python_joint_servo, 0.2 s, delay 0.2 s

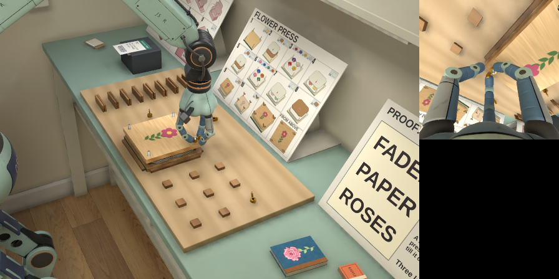R joints 13 40 89 3 44 -123, 528 -119 879, 0 1 -100, -32 95 1, 20, tips 0 -18 147, 15 8 146, -16 10 148. Torso joints 283. Base. Camera 161 -1090 1632, 31 75 -59, 93 -36 3
arm.servo_j([0.218, 0.698, 1.560, 0.052, 0.763, -2.152])
arm.gripper.move(0.020)
arm.move_thumb(0.000, -0.018, 0.147)
arm.move_index(0.015, 0.008, 0.146)
arm.move_middle(-0.016, 0.010, 0.148)
torso.move(0.283)
base.move(0.000, 0.000, 0.000)

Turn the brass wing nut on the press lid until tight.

arm.servo_j([0.220, 0.681, 1.597, 0.053, 0.741, -1.222])
arm.move_thumb(0.000, -0.018, 0.146)
arm.move_index(0.016, 0.010, 0.146)
arm.move_middle(-0.015, 0.008, 0.146)
